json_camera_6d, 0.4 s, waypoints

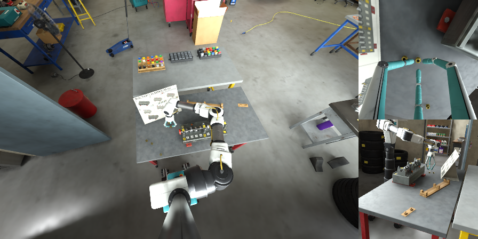R -85 55 1189, 0 46 89, 5 89 -46, 29, tips 0 -21 200, 18 10 200, -17 11 199. Base. Camera 1135, 0 -46 -89
{"arm": {"position": [-0.085, 0.055, 1.189], "rotation": [0.999, -0.047, 0.026, 0.054, 0.887, -0.459], "gripper": 0.029, "thumb": [0.000, -0.021, 0.200], "index": [0.018, 0.010, 0.200], "middle": [-0.017, 0.011, 0.199]}, "base": [0.000, 0.000, 0.000]}

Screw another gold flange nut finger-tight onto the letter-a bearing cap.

{"arm": {"position": [-0.085, 0.073, 1.224], "rotation": [0.999, -0.047, 0.026, 0.054, 0.887, -0.459], "gripper": 0.029, "thumb": [0.000, -0.020, 0.200], "index": [0.018, 0.010, 0.200], "middle": [-0.017, 0.011, 0.199]}, "base": [0.000, 0.000, 0.000]}
